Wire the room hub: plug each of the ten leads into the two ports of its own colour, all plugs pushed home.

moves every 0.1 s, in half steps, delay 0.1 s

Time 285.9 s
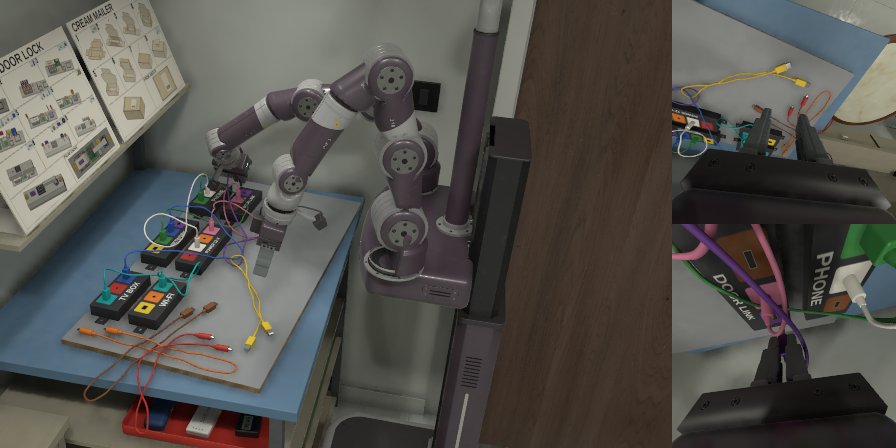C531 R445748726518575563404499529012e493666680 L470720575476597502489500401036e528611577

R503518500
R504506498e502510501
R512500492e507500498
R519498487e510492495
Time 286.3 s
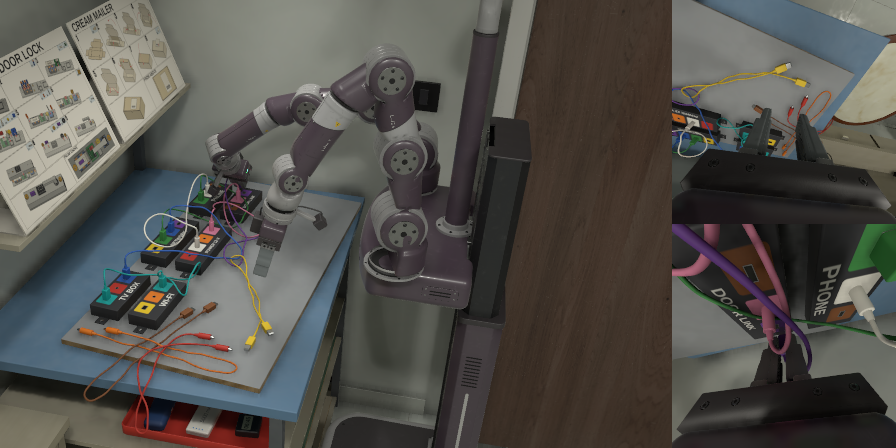C531 R446751725518575563404499529012e492669680 L470721575476597502489500401036e528611577

R520498486
R519500487
R512498492
R504498498
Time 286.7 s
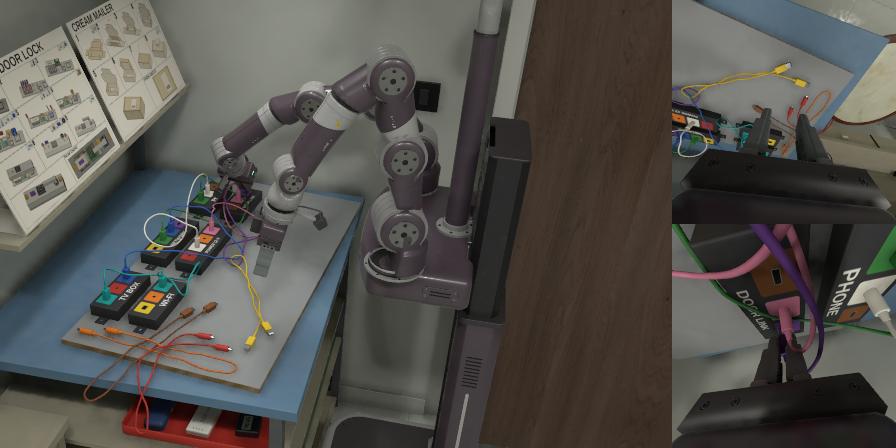C531 R449751723518575564404499529012e494667679 L470720575476597502489500401036e528611577

R495498506
R488498511
R492502509
R499506504
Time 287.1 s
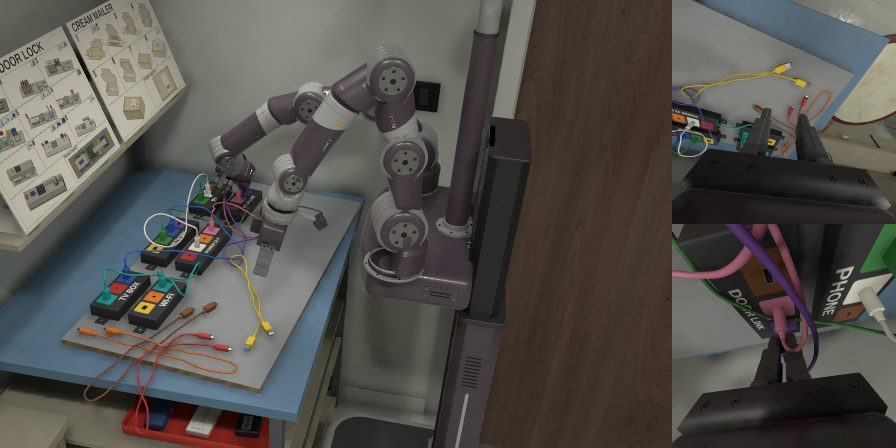C531 R448752724519575563404499529012e493668679 L470720575476597502489500401036e528611577

R500504500
R500506500
R503506500
R502506501
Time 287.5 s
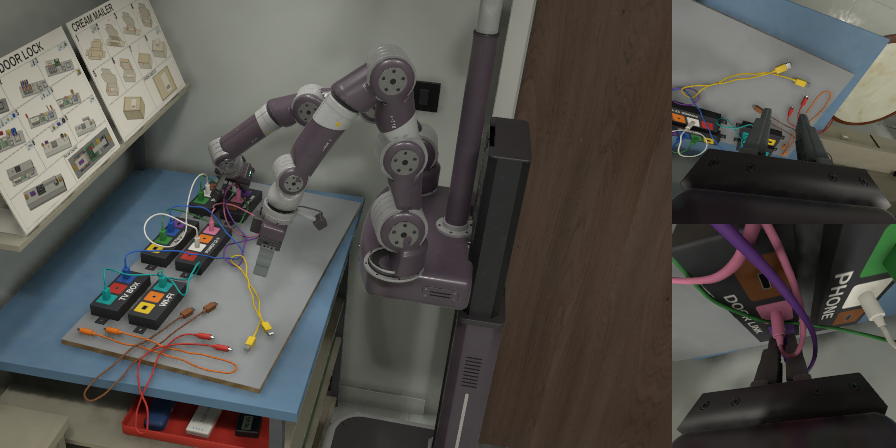C531 R447753724518575564404499529012e493669679 L470720574476597502489500401036e528611577

hold
R502506501
hold
hold
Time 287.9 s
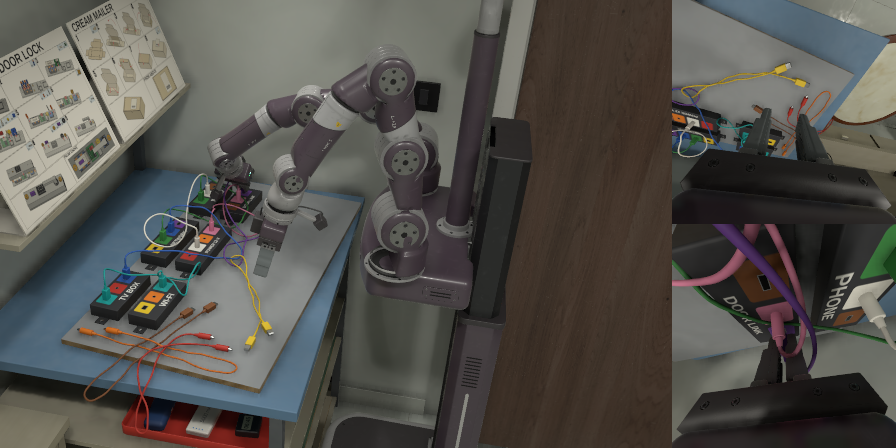C531 R447753724519575564404499529012e492670679 L470720574476597502489500401036e528611577

R503512500
R503522500
R507530498496500502500
R508536496493498502500
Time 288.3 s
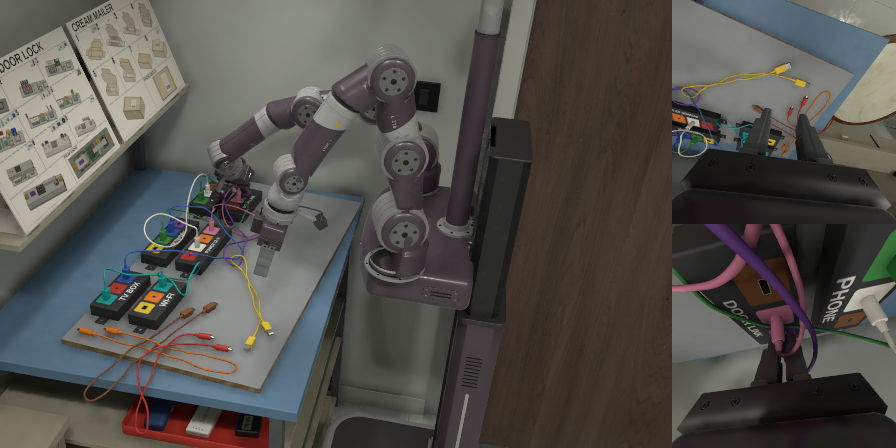C531 R447754724519575564404499529012e492671679 L470720574476597502489500401036e528611577

R511538496492498501500
R511538496
R511536496
R511534496
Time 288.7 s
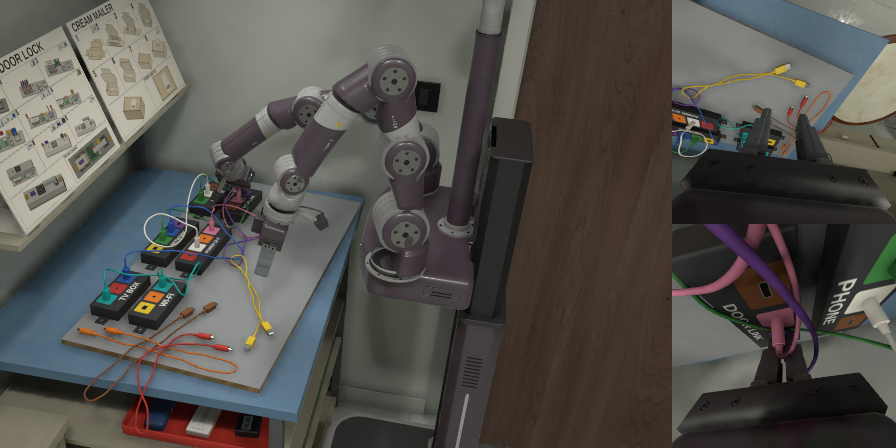C531 R447755724517575563404497529012e492671680 L471720574476597502489500401036e528611577

R508526496494500498500
R507518498497500497500
R506516500
hold
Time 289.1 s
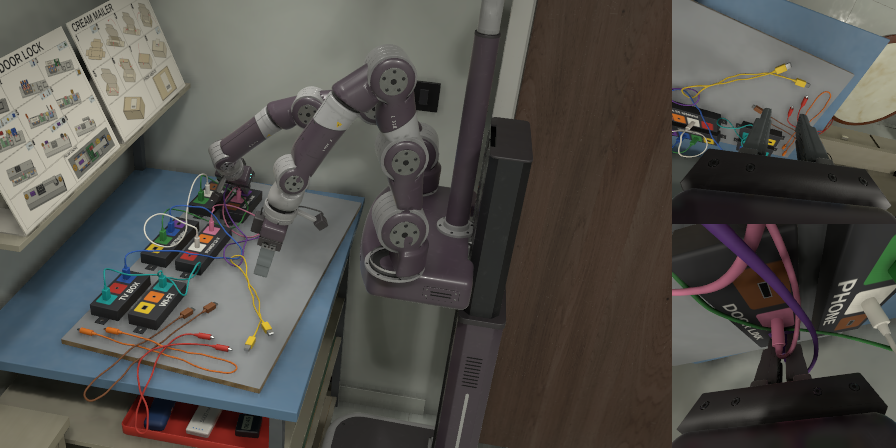C531 R447755724518575563404498529012e492671680 L470721575476597502489500401036e528611577

hold
hold
R504508498498500499510
R503500497500500500509
R501488493
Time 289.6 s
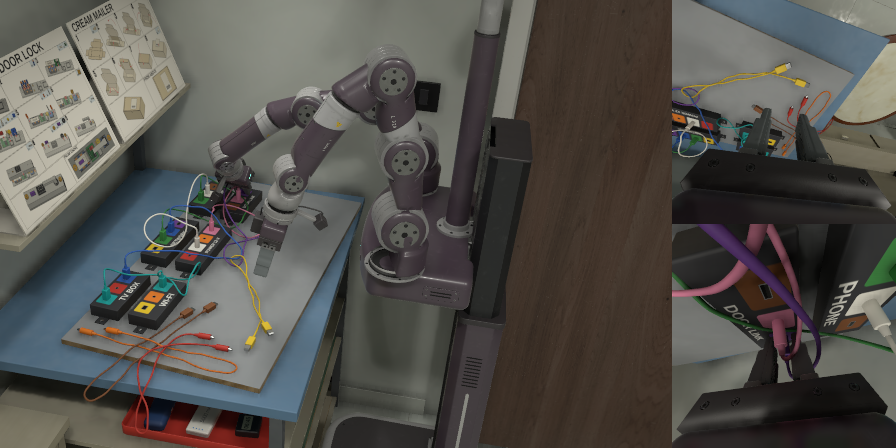C531 R447756724519576563404499529022e492671680 L470720574476597502489500401036e528611577

R499478486
R498472480
R497472479500500500503
R495476478
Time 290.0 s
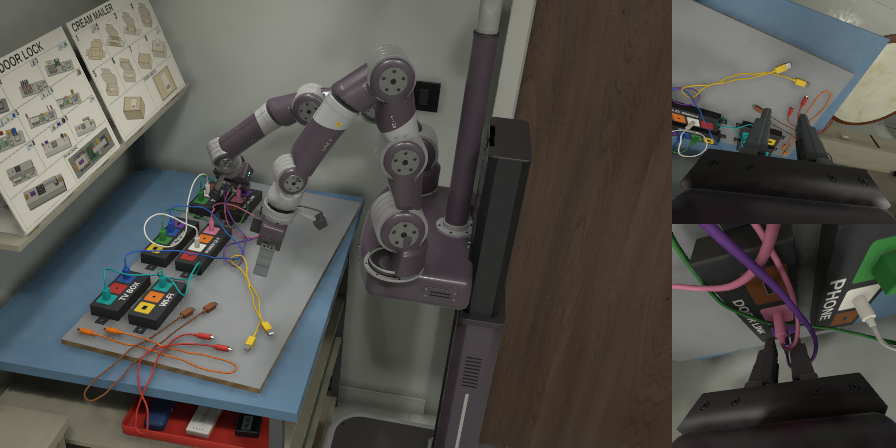C531 R446751721518575563404498529021e493668678 L470720575476597502489500401036e529611577

R496478480
R498486490
R501494496
R503498500
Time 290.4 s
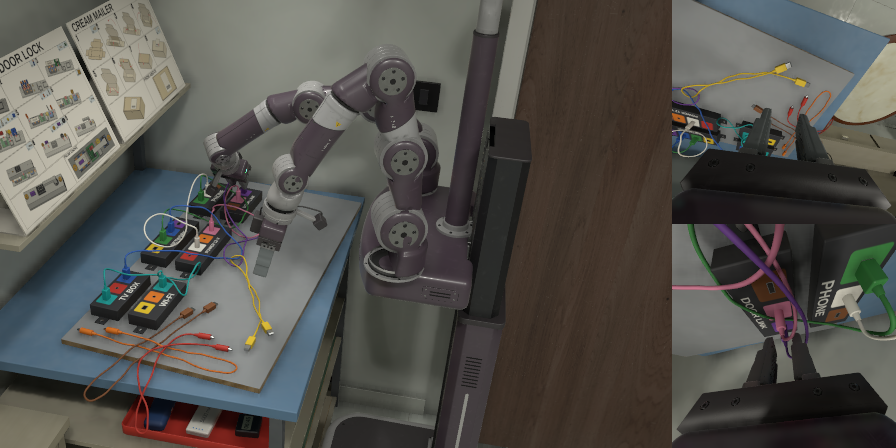C531 R445747718518575563404499529024e493666676 L470720574476597502489500401036e528611577

hold
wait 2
R506454500500494500512
R508416499500488500500
R514426496500478500500
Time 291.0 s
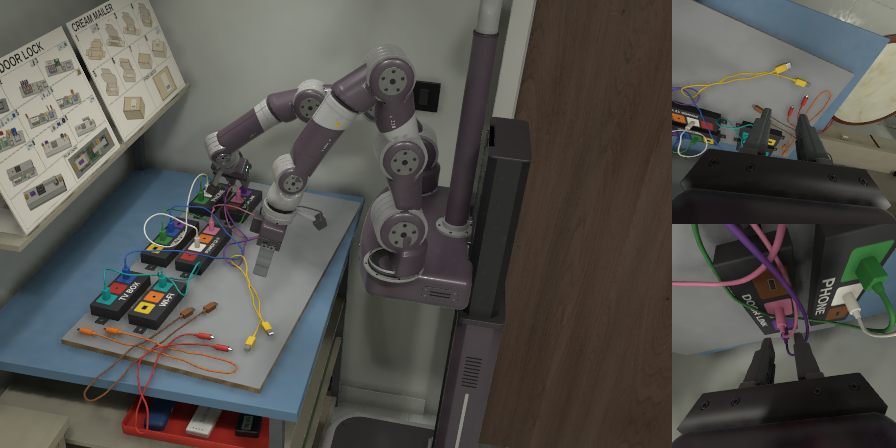C531 R445744718517575563404499527036e494663676 L470721575476597502489500401036e528611577

R517456496500468500500
R517478496500464500500
R517490496498464499500e548468496 Le497498500
R517494496498464499500
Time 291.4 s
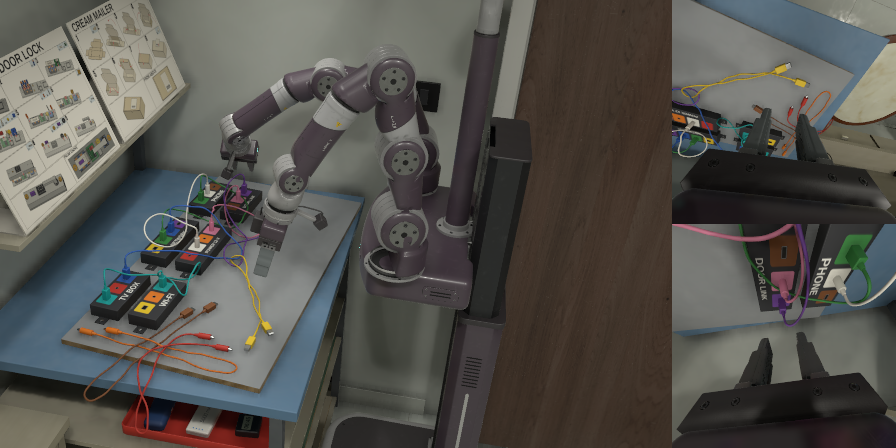C531 R448733717502576565400498505036e504650674 L470720574476597502489500401036e528611577

R518494494500464500500
R519494493500462500500
R518492494500464500500
R518494494500464500500
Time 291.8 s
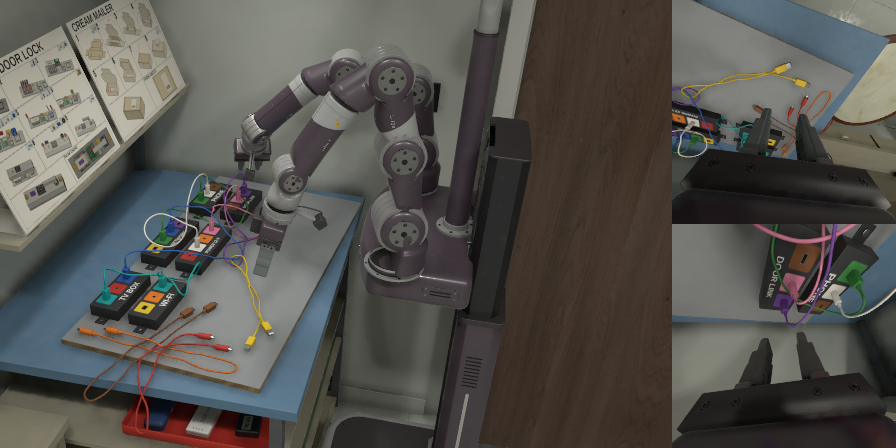C531 R452732715484576563403499477036e515644674 L470720575476597502489500401036e528611577

R518494494501464498500
R519494493501464498500
R518494491500464500500
R518494491498464499500e533474507 Le500498500
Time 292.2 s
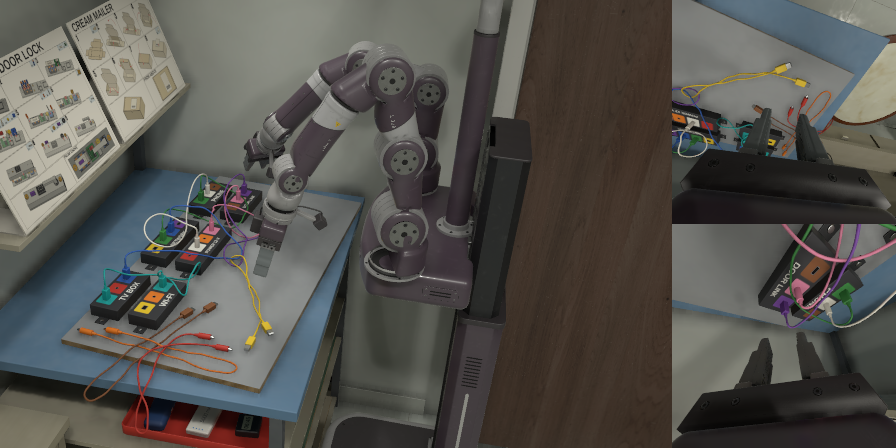C531 R455731714468576556413500451036e525639675 L470720575476597502489500401036e528611577

R519494493498464499500e529474506
R522496490498464499500e532478506
R526496488498464496500e533480507 Le494498500
R531498485495464493500e530478507 Le500502500
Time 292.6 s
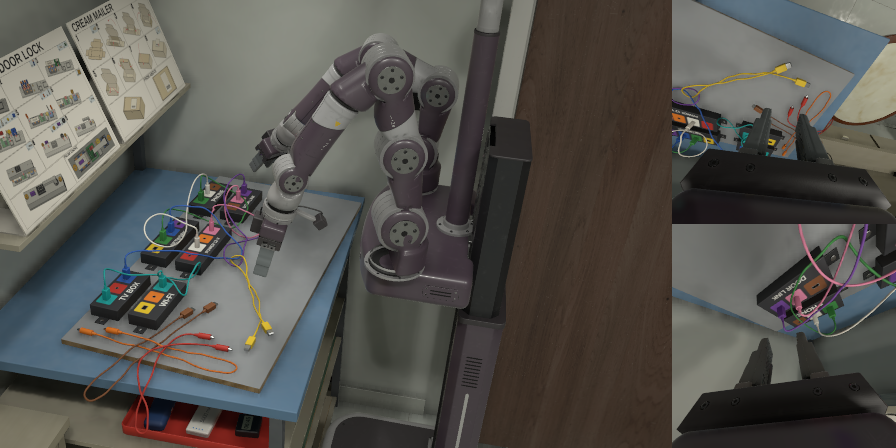C531 R459730712454577544430499428036e532634677 L470720575476597502489500401036e527610577

R540502481495466490500e526476506 Le503504500
R548504478492468485500
R553508474488472480500
R553512472488474477500
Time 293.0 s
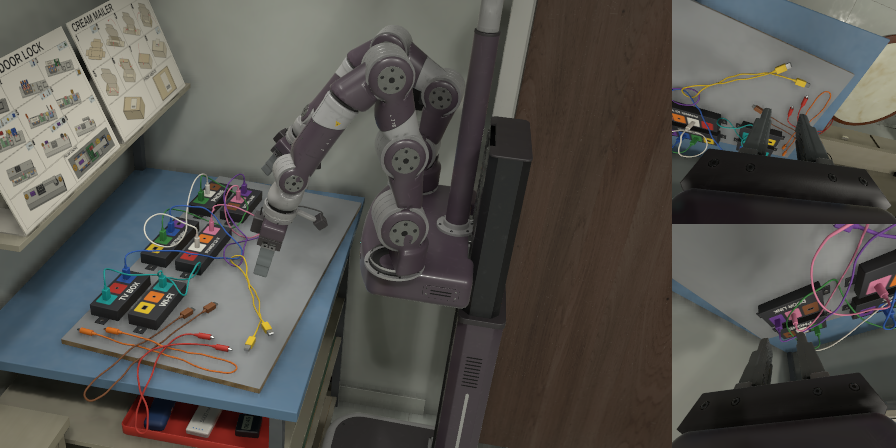C531 R468730708450582528452500412036e539629678 L470720575476597502489500401036e527611577

R550516472491474477500
R540520474494472476500
R531520476495470478500
R521522478496468480500
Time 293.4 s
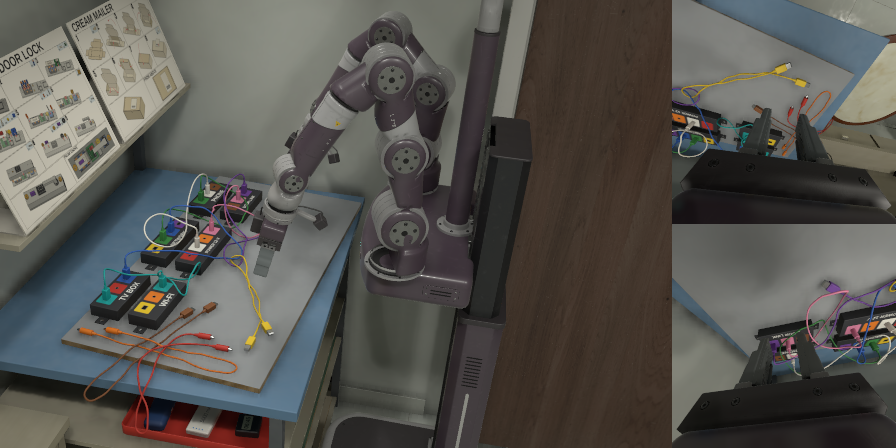C531 R478733701461591512471500404036e536621680 L470720575476597502489500401036e527611577

R513524479497468482500
R507526480499468483500
R501526480500468484500
R500524482500466484500
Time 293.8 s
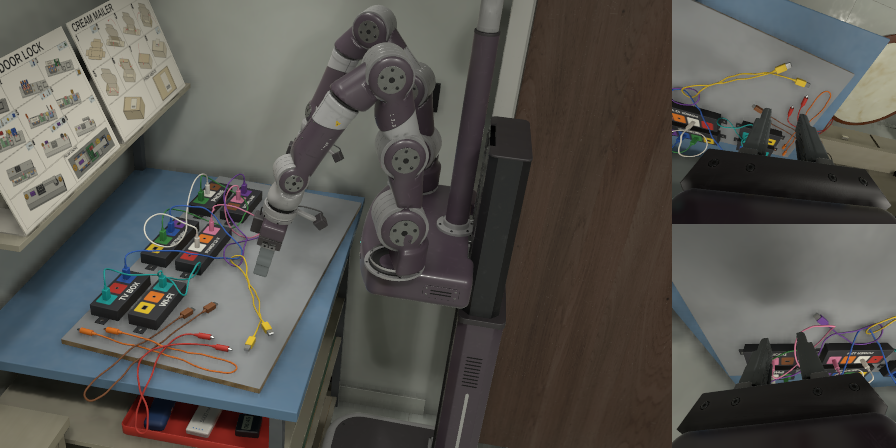C531 R482738697473596502496500400036e527620684 L470720575476597502489500401036e527611577

R500524482502466486500
R500524484503466487500
R500522484503466487500
R501522483503466487500
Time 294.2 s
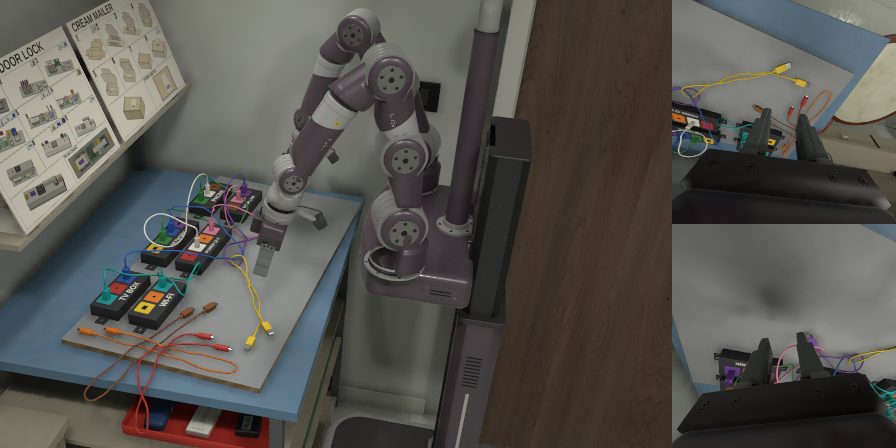C531 R481744693484599497522500402036e518623685 L470720575476597502489500401036e527611577

R500524484505466488500
R500528484506466487500
R500534484508468488500
R501540490506478492500
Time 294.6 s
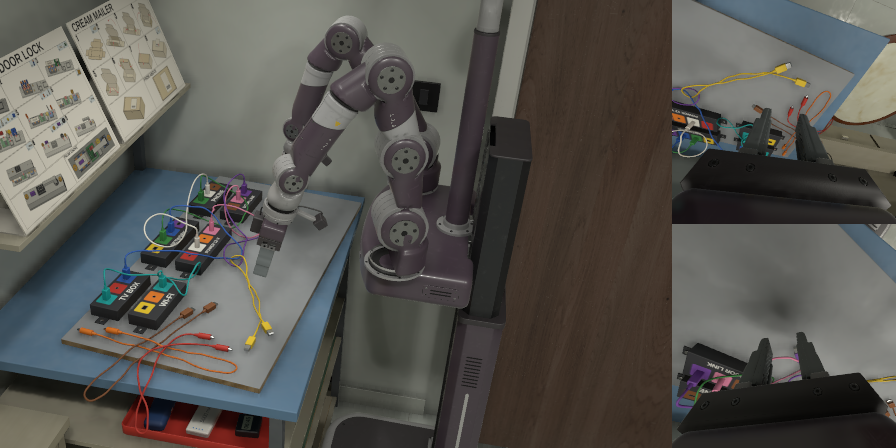C531 R481750689496600498547500412036e510628684 L470720575476597502489500401036e527611577

R502542494503486497500
R503526497
R503508500500498500500
hold
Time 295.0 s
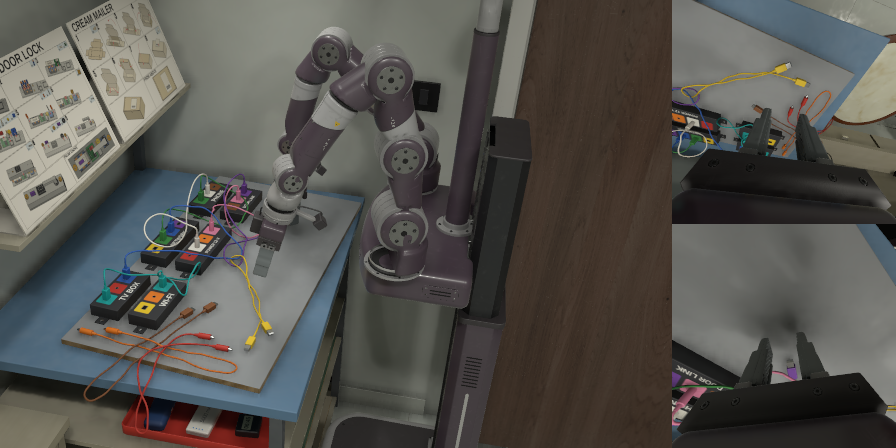C531 R481758688500600500557500418036e504634683 L470720575476597502489500401036e527611577

hold
hold
R494508495503500497489
R489518488504498495500
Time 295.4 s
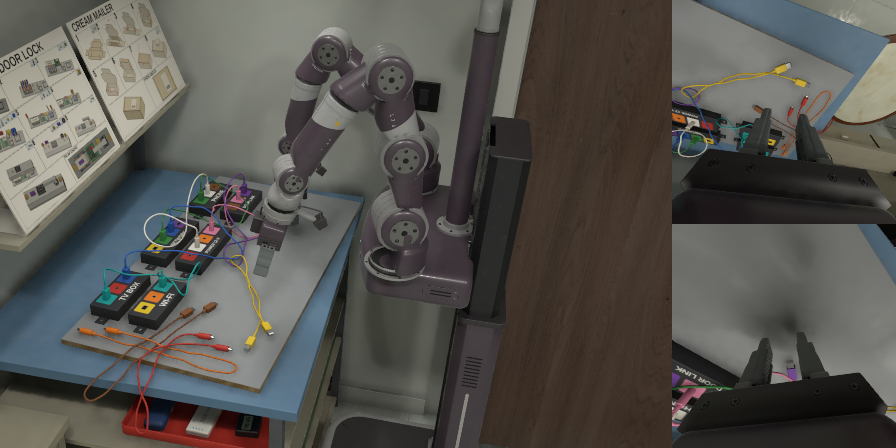C531 R481758688500600500558500418036e504634683 L470720575476597502489500401036e527611577

R491524489503498497500
R497526495
R501522498500500500500
R500516500
